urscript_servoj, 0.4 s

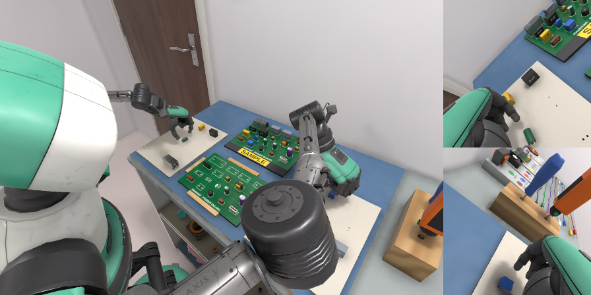R joints 118 3 -111 55 79 -99 119, 668 -81 59, 0 -1 -100, 34 -94 0, 21, tips 15 21 124, 15 71 125, 7 44 74, -10 40 66, -21 39 59. L joints 91 117 -76 143 66 -60 49, 397 390 60, -2 4 -100, -97 -24 1, 24, tips 15 -20 124, 15 -74 125, 7 -44 74, -10 -41 66, -21 -39 60. Torso joints 127. Base. Camera 271 -308 551, 28 71 -64, 89 -44 -10
servoj([2.0680, 0.0543, -1.9456, 0.9620, 1.3831, -1.7213, 2.0693]) # right
rq_move(199) # right
set_thumb([0.015, 0.021, 0.124]) # right
set_index([0.015, 0.071, 0.125]) # right
set_middle([0.007, 0.044, 0.074]) # right
set_ring([-0.010, 0.040, 0.066]) # right
set_little([-0.021, 0.039, 0.059]) # right
servoj([1.5868, 2.0413, -1.3190, 2.5009, 1.1474, -1.0424, 0.8592]) # left
rq_move(191) # left
set_thumb([0.015, -0.020, 0.124]) # left
set_index([0.015, -0.074, 0.125]) # left
set_middle([0.007, -0.044, 0.074]) # left
set_ring([-0.010, -0.041, 0.066]) # left
set_little([-0.021, -0.039, 0.060]) # left
set_torso([0.127])
set_base([0.000, 0.000, 0.0000])

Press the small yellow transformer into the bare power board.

servoj([2.0666, 0.0785, -1.9454, 0.9664, 1.3791, -1.7264, 2.0729]) # right
rq_move(198) # right
set_thumb([0.015, 0.022, 0.124]) # right
set_ring([-0.010, 0.040, 0.065]) # right
servoj([1.5778, 1.9788, -1.3057, 2.4675, 1.1476, -1.0513, 0.8508]) # left
rq_move(192) # left
set_little([-0.021, -0.039, 0.059]) # left
set_base([-0.003, -0.003, 0.0194])
